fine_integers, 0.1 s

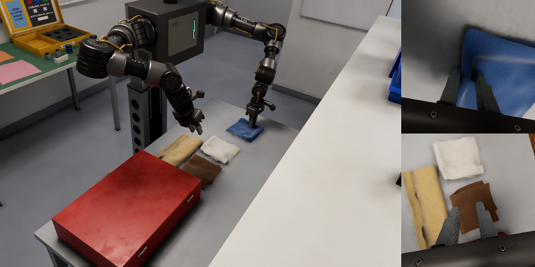R 459 -305 211, 15 41 -90, 99 2 17, 27. L 494 152 15, 0 -6 -100, -3 -100 6, 25. Base. Camera 1027 -1113 941, -45 66 -60, 80 60 7
45898,-30494,21095,-19941,-21020,-6082,2672,49447,15184,1451,30850,-493,2,2468,0,0,0

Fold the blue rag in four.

45940,-30497,21084,-19954,-21017,-6083,2672,49361,14874,1237,30849,-556,-12,1996,6,2,1
